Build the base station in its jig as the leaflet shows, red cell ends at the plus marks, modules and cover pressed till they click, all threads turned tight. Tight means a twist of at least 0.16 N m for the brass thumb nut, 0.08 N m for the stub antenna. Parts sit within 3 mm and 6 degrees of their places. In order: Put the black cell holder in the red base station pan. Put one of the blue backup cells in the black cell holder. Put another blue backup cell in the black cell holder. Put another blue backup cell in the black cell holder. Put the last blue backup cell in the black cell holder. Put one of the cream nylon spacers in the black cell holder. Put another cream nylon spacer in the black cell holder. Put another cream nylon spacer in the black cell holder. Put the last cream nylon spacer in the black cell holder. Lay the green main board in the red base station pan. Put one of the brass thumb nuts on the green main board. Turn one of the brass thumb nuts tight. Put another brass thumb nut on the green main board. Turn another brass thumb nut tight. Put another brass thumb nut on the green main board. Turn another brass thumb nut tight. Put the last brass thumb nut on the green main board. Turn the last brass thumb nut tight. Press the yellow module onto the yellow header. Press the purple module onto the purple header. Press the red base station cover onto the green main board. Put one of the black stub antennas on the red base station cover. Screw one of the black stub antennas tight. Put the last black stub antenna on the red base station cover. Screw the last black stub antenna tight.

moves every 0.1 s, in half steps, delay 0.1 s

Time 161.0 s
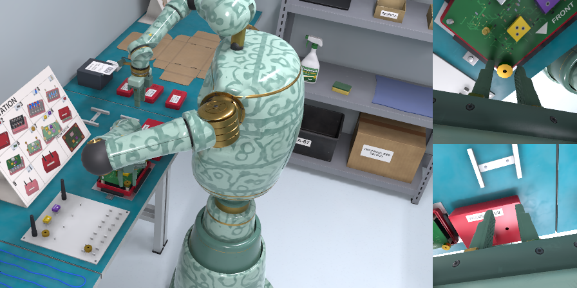C538 R453776661500600502530498595032e496686706 L454797569500600499597500523032e446713503

L482470480500476500500
L457472457500448500500
L435480436500424500500
L422490424500410500500
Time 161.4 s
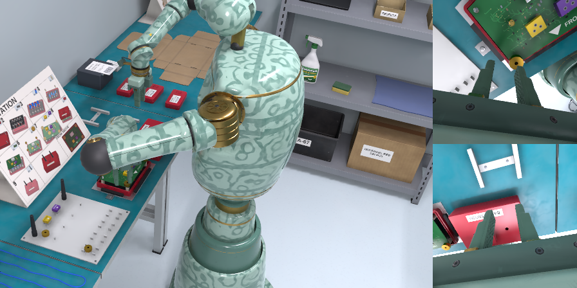C538 R453776661499600502530498595032e496686706 L447791562500600499587500549032e448708493

L415498419500404500500
L418500419500404500500e521482454
L418500419499404502500
L416500418499402502500
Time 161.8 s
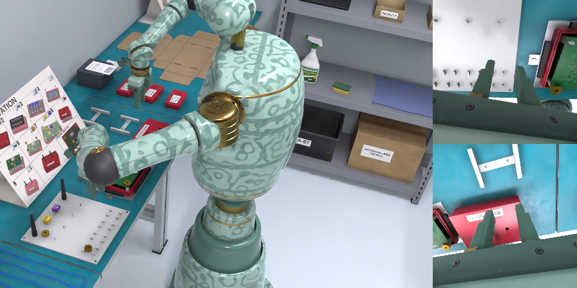C538 R453776661499600502530498595032e496686706 L428791544501600500530500595032e453704482

L418502419500404500500
L420504420500406500500
L425508426497412500500
L431512435497422500500
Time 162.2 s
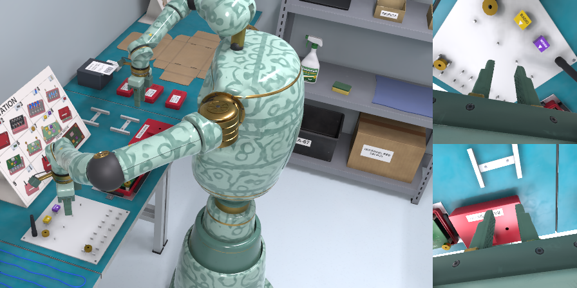C538 R453776661499600502530498595032e496686706 L410792526501600500458500591032e455704479

L447518450499438502500e493506513
L469524471499464502500
L483520486499484502500
L495514496
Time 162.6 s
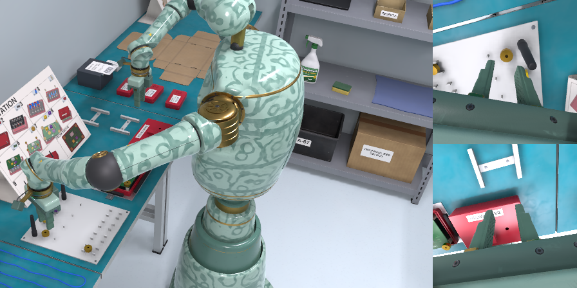C538 R453776661499600502530498595032e496686706 L400796516501600499426501567032e454707482

L500506500
L502502501500500500500
hold
hold
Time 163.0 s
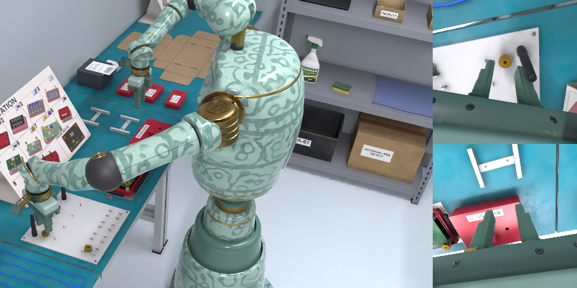C538 R453776661500600502530498595032e496686706 L400798516501600499425501566032e454707483

L501498498
L501504498500508500500
L500518500502524501500
L499530502502528501500
L500534500499520502500
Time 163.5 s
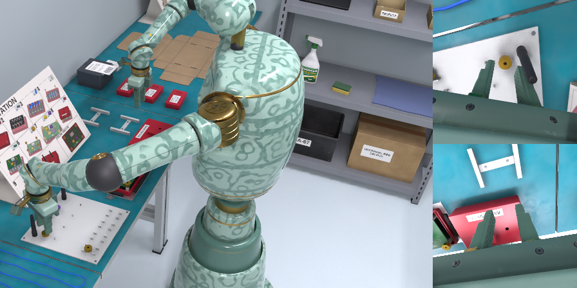C538 R453776661499600502530498595032e496686706 L400801516501600500433500574032e454710483

L501526498
L500510500
L500502500500500500479
hold
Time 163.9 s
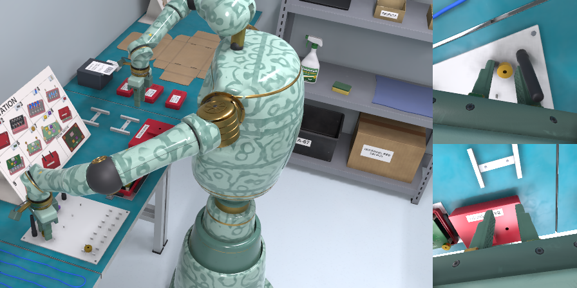C538 R453776661500600502530498595032e496686706 L400805516500600499437501578032e453712485

hold
hold
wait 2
L505480504500496500500
L508462513500488500500
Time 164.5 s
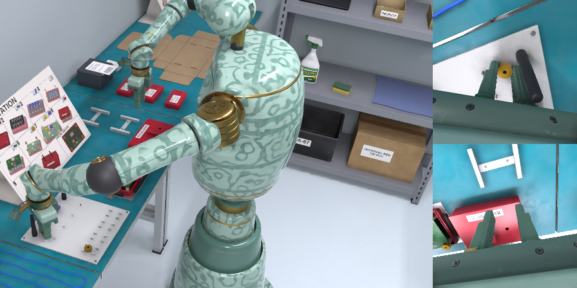C538 R453776661500600502530498595032e496686706 L400805516500600499437501578021e454711484

L520456541500460500500e494464498
L533460571500428500500e483462513
L542470592501410498500e479468526
L547480603501400498500
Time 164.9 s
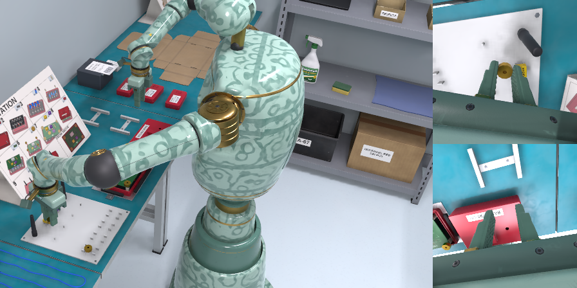C538 R453776661500600502530498595032e496686706 L404797525499600499417500555021e452705484

L550486605500394497500
L552490606500394497500
L548490604501394498500
L548490604500394500500
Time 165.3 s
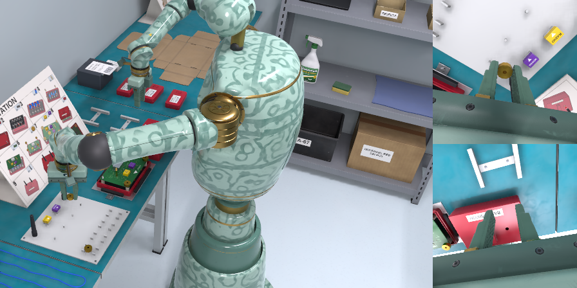C538 R453776661500600502530498595032e496686706 L414793548500600499402500480021e446700495

L548490604500394500500e478474588
L551492603501394498500e484474594
L550490602501394498500
L548490601500396500500
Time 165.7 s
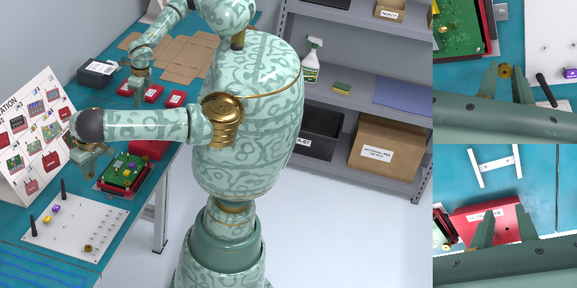C538 R453776661500600502530498595032e496686706 L426791574500600499457499410021e441694519

L546490600500398500500e503494588
L546492600500398500500e508502587
L544498593500404500500e515500589
L539504580500418500500e519496583
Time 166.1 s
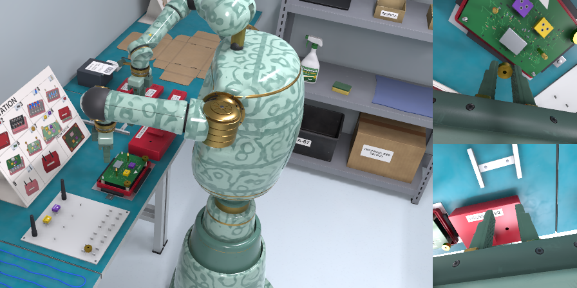C538 R453776661500600502530498595032e496686706 L436790596500600499533499405021e443693540

L528512557502440501500
L516518536502462501500
L508514516502482501500
L504506505
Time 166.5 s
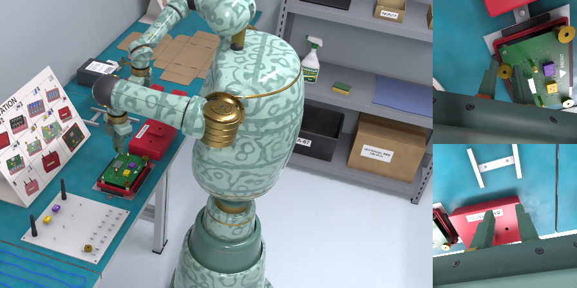C538 R453776661500600502530498595032e496686706 L441793607500600499566499425021e446694549

L501502498500500500500
hold
hold
hold
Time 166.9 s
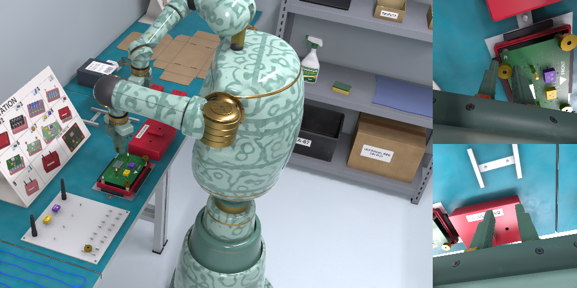C538 R453776661500600502530498595032e496686706 L441794608500600499568499426021e446695550

L509500509
L516502516
L512504514
L504506505
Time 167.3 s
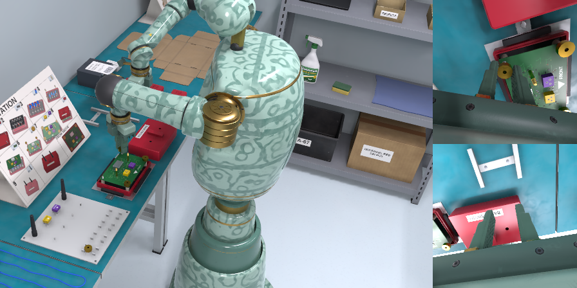C538 R453776661500600502530498595032e496686706 L443794610500600499567499426021e447695552

L500512500
L501514498
L501510498
hold
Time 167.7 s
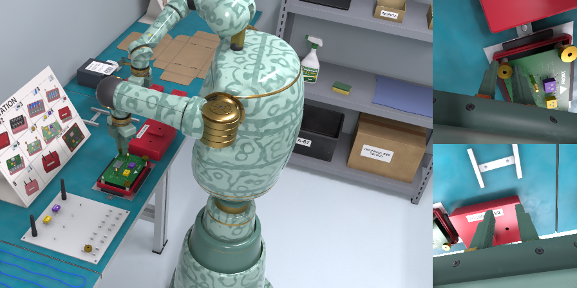C538 R453776661499600502530498595032e496686706 L443797610500600499568500426021e447697553

hold
hold
L500502500500532500500
L500502500500566500500
L500502500500590500500
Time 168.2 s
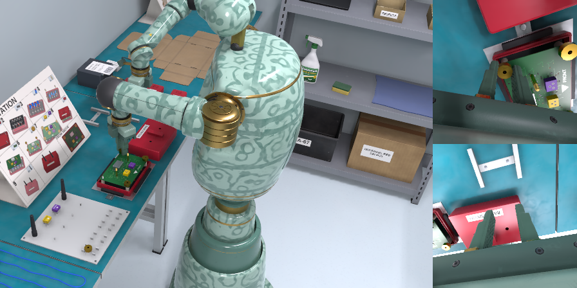C538 R453776661499600502530498595032e496686706 L443797610500600499554499416021e447699552

L500502500503608500500
L500502500503616500500
L500502500500618500500e499522487
L500502500500618500500
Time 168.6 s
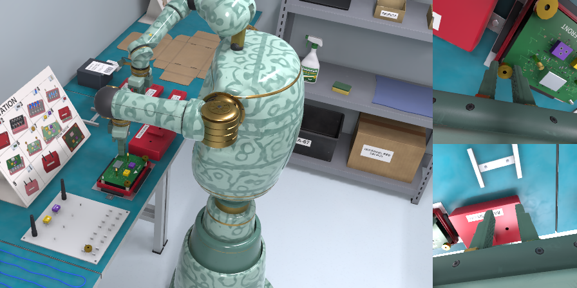C538 R453776661500600502530498595032e496686706 L443797610500600499476499403021e446704548

L499502502500618500500
L499502502500616500500
L499502502503618500500e500518490
L499502502503616500500
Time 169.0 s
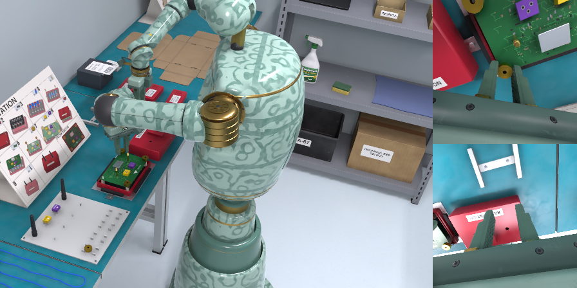C538 R453776661500600502530498595032e496686706 L443797610500600499409500459021e446709545

L500502500502618501500
L500502500500616500500
L498502499500618500500
L498502499502618501500
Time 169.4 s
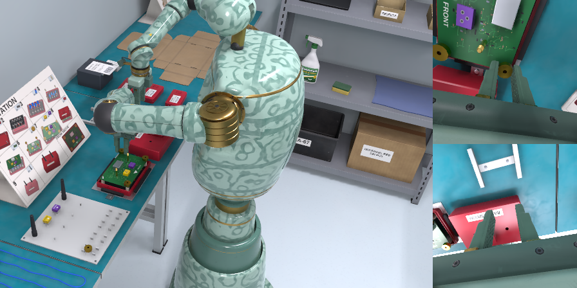C538 R453776661499600502530498595032e496686706 L443797610500600499406501535021e446712544

L498502499502618501500e501512496
L498502499502618501500
L498502499502618501500
L498502499500616500500
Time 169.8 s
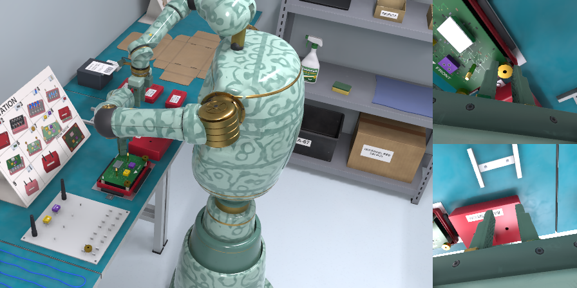C538 R453776661499600502530498595032e496686706 L444797610500600500481500598020e447716542

L498502499500616500500
L498502499502618501500
L498502499502614501500
L498500499502604501500
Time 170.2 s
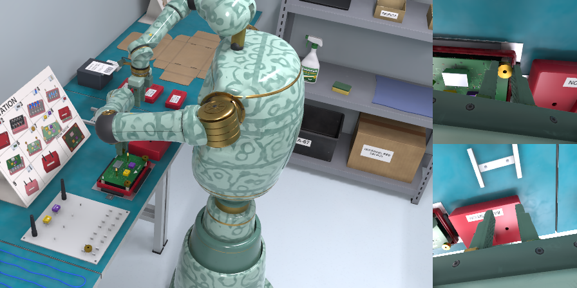C538 R453776661499600502530498595032e496686706 L444797610500600499564500577020e448720541

L498500499502586501500e500504500
L498502499500564500500
L498502499500544500500
L498500499500524500500
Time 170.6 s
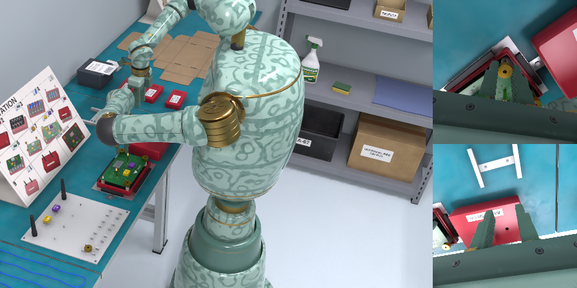C538 R453776661499600502530498595032e496686706 L444797610500600499596500528020e448720541

hold
hold
L498502499500500500511
hold
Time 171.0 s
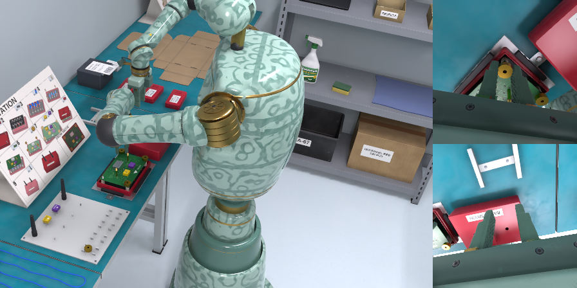C538 R453776661499600502530498595032e496686706 L443797610500600499598500521021e448721541

L500500500
hold
L502498501500494500500
L502498501500468500500
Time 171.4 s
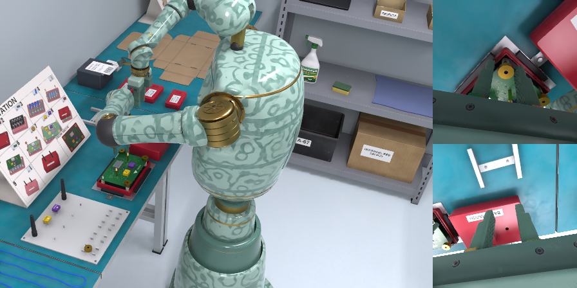C538 R453776661500600502530498595032e496686706 L443797610500600499598500522031e448721541

L501498498500436500500
L501500498500408500500
L501500498500392500500
L502498501500386500500
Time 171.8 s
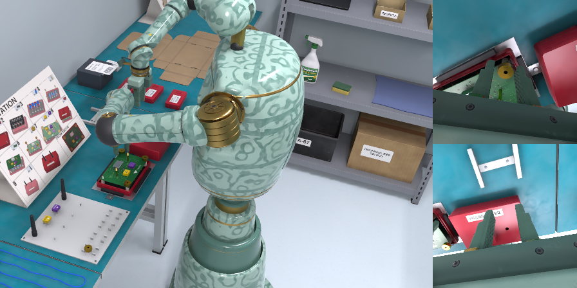C538 R453776661500600502530498595032e496686706 L443797610500600499571500570031e447719541

L502498501500384500500e495482506
L500500500500382500500
L501500498500384500500
L501498498498384499500
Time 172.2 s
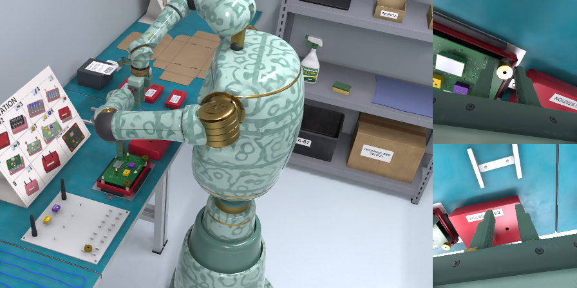C538 R453776661500600502530498595032e496686706 L443797610500600500490500600031e447716542

L503498500498384499500
L502498501499382502500e497480510
L502498501499382502500
L503500500500386500500
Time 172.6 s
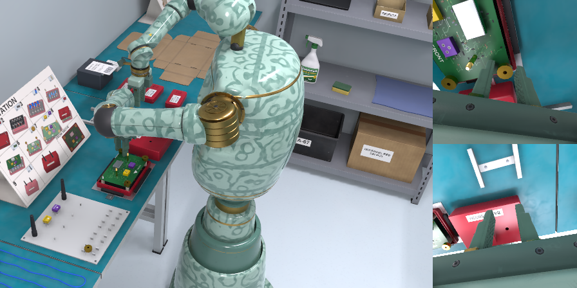C538 R453776661500600502530498595032e496686706 L443797610499600499416500554031e446712544

L501498498501386498500
L501498498501384498500e499478509
L500500500498382499500
L502498501498384499500
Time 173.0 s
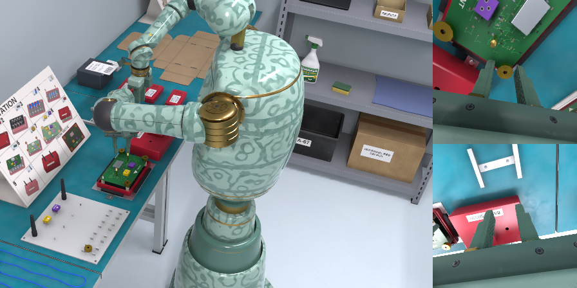C538 R453776661500600502530498595032e496686706 L443797610500600500405500468031e446708546

L502498501500384500500
L501500498500384500500
L501500498500384500500e501476513
L502498501500384500500
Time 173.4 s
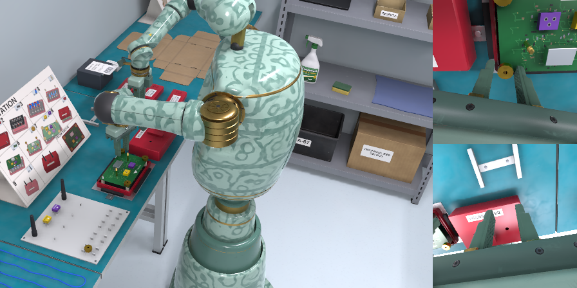C538 R453776661500600502530498595032e496686706 L443797610500600500465500406031e446704548

L502498501500386500500
L503498500498398499500
L501498498498414499500
L500498500500438500500
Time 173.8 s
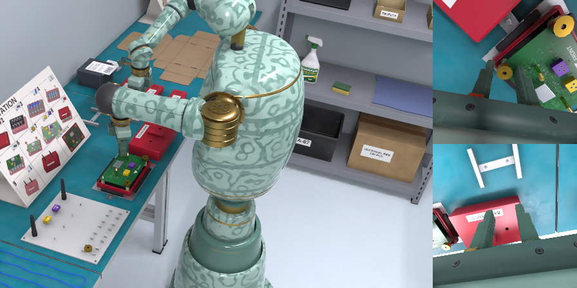C538 R453776661500600502530498595032e496686706 L443797610500600499545499411031e447700551

L500498500500458500500
L501500498500478500500
L501500498500492500480
hold
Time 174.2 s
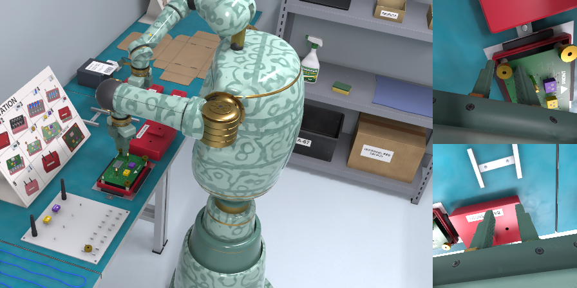C538 R453776661500600502530498595032e496686706 L443797610500600499568499427031e447699552

hold
hold
L500500500500506500500
L500500500502534501500e500500500
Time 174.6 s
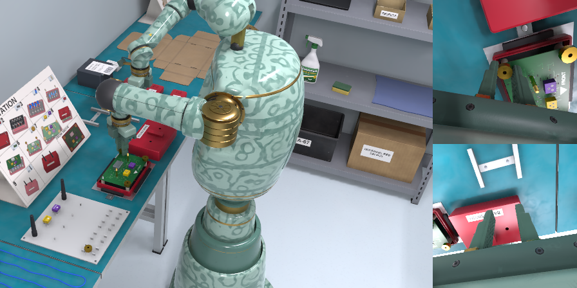C538 R453776661500600502530498595032e496686706 L443797610500600499568499426022e447699552

L500498500502564501500
L500500500500590500500
L500500500500608500500
L500500500502614501500
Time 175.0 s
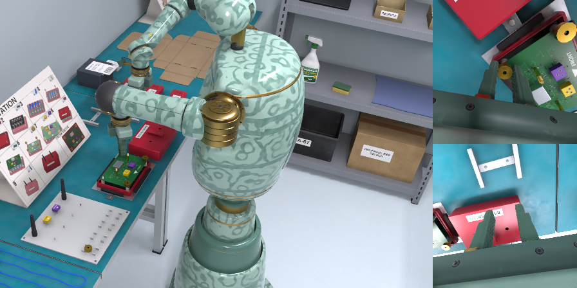C538 R453776661500600502530498595032e496686706 L443797610500600499519499402021e446702550

L500498500502616501500
L499498502501616498500
L499500502501614498500e500518490
L502500501503616500500
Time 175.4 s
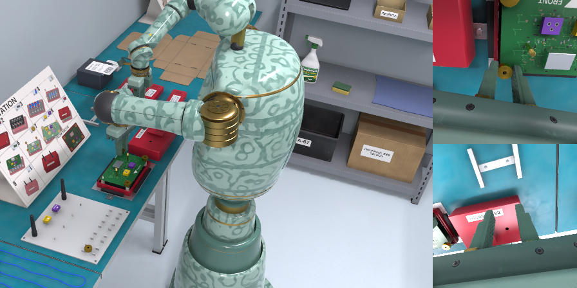C538 R453776661500600502530498595032e496686706 L443797610500600499436499423021e446707547

L502500501502618501500
L502498501500618500500
L502498501500616500500
L502500501501616498500
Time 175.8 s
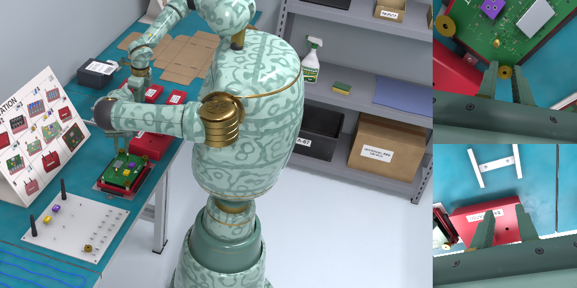C538 R453776661500600502530498595032e496686706 L443797610500600499400500503021e446711544

L502500501501616498500e502514494
L502500501500616500500
L503500500500616500500
L503500500501618498500
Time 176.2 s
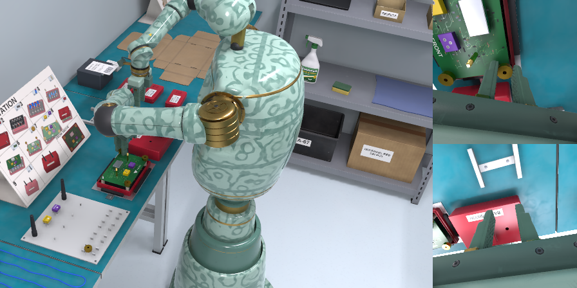C538 R453776661500600502530498595032e496686706 L443797610500600499440501580021e447715543

L503500500501618498500
L503500500500616500500
L500500500502616501500e501508496
L500500500500616500500
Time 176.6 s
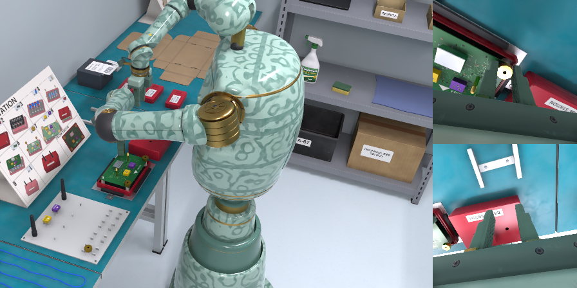C538 R453776661500600502530498595032e496686706 L443797610500600499525501597021e447718542

L501500498500616500500
L500500497500602500500
L500500497500586500500
L500500500501564498500
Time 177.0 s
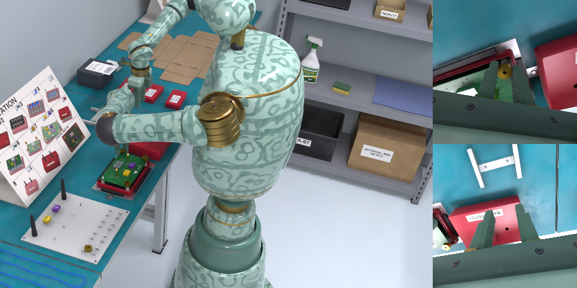C538 R453776661500600502530498595032e496686706 L443797610500600499588501548021e448721541

L500500500501544498500
L500500500500524500500
hold
hold
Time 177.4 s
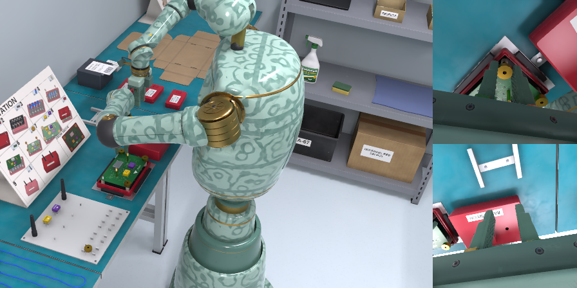C538 R453776661499600502530498595032e496686706 L443797610500600499598500521021e448721541

L500500500500498500510
hold
hold
L501498498
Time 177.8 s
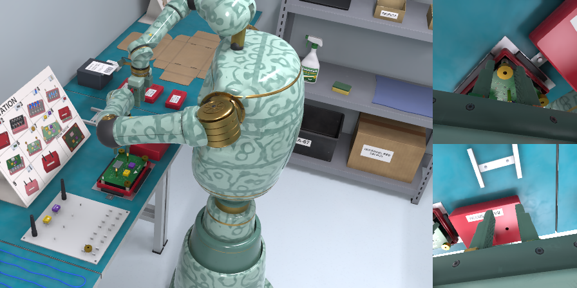C538 R453776661500600502530498595032e496686706 L443797610500600499598500522031e448721541

L501498498500496500500
L500498500500468500500
L502500501500436500500
L503500500500410500500e495486504
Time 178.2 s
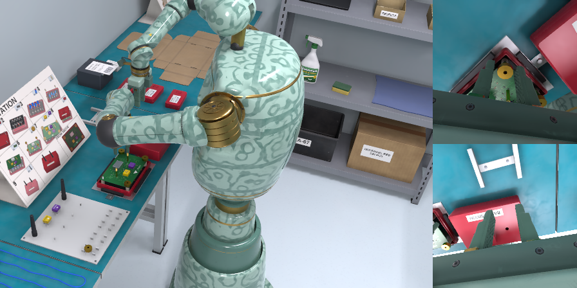C538 R453776661500600502530498595032e496686706 L443797610500600499592500539031e448721541

L501498498500394500500
L500498500500386500500
L500498500500382500500
L503500500500382500500
